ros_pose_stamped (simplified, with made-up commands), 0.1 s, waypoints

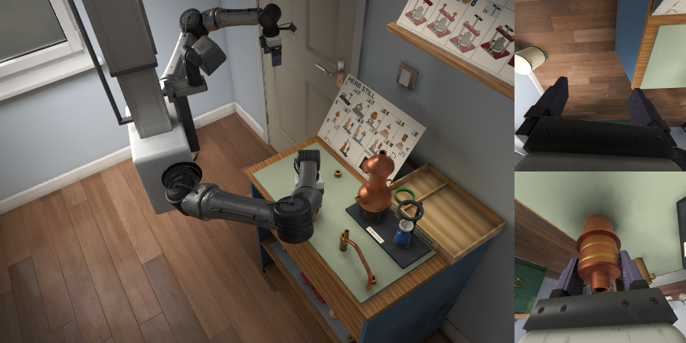R 440 -266 956, -8 -25 -96, 96 -28 0, 57. L 516 325 1190, 0 0 -100, 0 -100 0, 94. Base. Camera 78 -1116 2115, 15 67 -73, 95 -30 -8
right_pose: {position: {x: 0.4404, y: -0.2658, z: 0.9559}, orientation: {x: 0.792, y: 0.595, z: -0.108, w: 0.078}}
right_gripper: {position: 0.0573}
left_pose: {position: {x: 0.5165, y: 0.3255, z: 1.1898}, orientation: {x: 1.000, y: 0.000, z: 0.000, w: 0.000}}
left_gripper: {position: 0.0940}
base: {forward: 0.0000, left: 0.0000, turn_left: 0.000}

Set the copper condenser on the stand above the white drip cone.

right_pose: {position: {x: 0.4565, y: -0.2813, z: 1.0059}, orientation: {x: 0.756, y: 0.640, z: -0.104, w: 0.084}}
right_gripper: {position: 0.0493}
base: {forward: 0.0001, left: 0.0004, turn_left: -0.001}
